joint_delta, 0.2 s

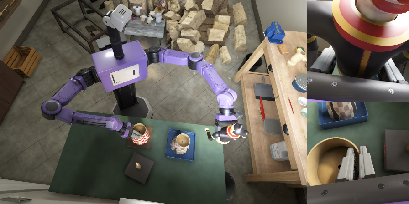R joints 116 50 49 124 42 25 42, 512 -71 165, 51 57 -64, 79 -61 9, 12. L joints 111 45 83 56 96 56 -29, 769 332 429, 79 -31 -53, -37 -93 0, 72. Torso joints 758. Base. Camera 802 -124 1277, -39 20 -90, 41 91 3

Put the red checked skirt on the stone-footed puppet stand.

R613497485520619532464488 L502502500504498499503490 B500500500
